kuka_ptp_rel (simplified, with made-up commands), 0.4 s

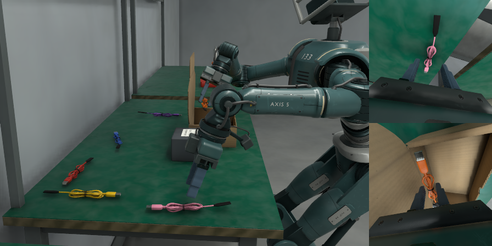R joints 70 27 -59 115 63 -93 -17, 461 -22 120, 39 33 -86, -91 1 -41, 27. L joints 91 85 -89 77 90 -72 -2, 462 605 65, 33 4 -94, -11 99 0, 54. Torso joints 256. Base. Camera 402 1422 441, 9 -96 -27, -100 -10 0

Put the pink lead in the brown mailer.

R: PTP_REL {A1 1.12, A2 -3.31, A3 -1.00, A4 -3.38, A5 -0.93, A6 0.27, A7 -0.37}
R: GRIP(17.2)
L: PTP_REL {A1 0.01, A2 -0.13, A3 0.02, A4 -0.21, A5 0.04, A6 -0.03, A7 -0.08}
